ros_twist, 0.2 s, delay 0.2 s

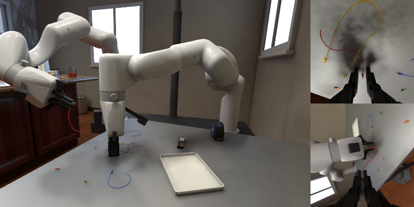R 622 -253 979, -15 86 -48, 9 -48 -87, 4. L 626 -93 849, 4 0 -100, 87 49 3, 18. Camera 1123 150 1113, -95 -22 -22, -23 97 2

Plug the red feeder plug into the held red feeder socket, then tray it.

right_twist: {linear: {x: 0.000, y: 0.000, z: 0.000}, angular: {x: 0.00, y: 0.00, z: 0.00}}
right_gripper: {position: 0.000}
left_twist: {linear: {x: 0.000, y: 0.000, z: 0.000}, angular: {x: 0.00, y: 0.00, z: 0.00}}
left_gripper: {position: 0.018}
